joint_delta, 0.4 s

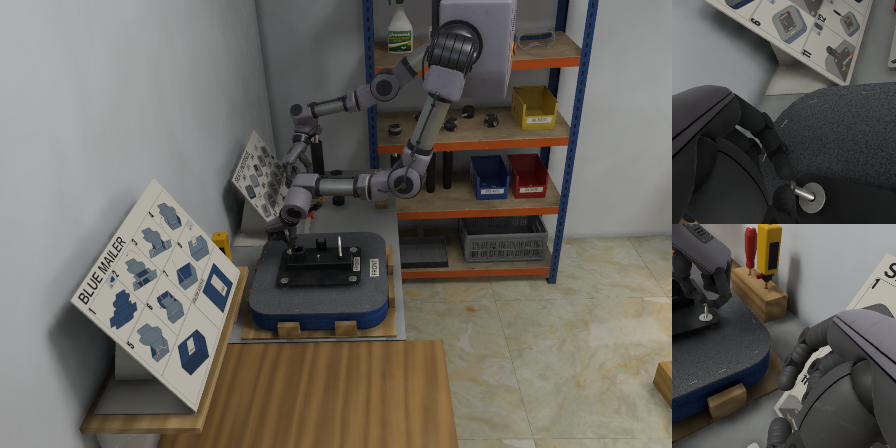R joints 46 -10 32 38 -72 -48, 572 -13 200, -37 27 -89, 59 80 -1, 11, tips 16 28 109, 23 65 109, 5 44 74, -11 40 66, -27 38 59. L joints 13 5 73 27 -56 -39, 533 256 123, 0 0 -100, -86 50 0, 0, tips 15 -34 108, 21 -54 110, 5 -44 68, -12 -41 60, -27 -38 54. Torso joints 647. Base. Camera -160 1658 1143, 30 -80 -52, -95 -31 -7

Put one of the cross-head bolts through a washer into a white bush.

R499500502500499501500t500500500i500501501r500500500l500500500 L493497496500524489500t501497499i500503498m500500500r500500500l500500500 B500500500
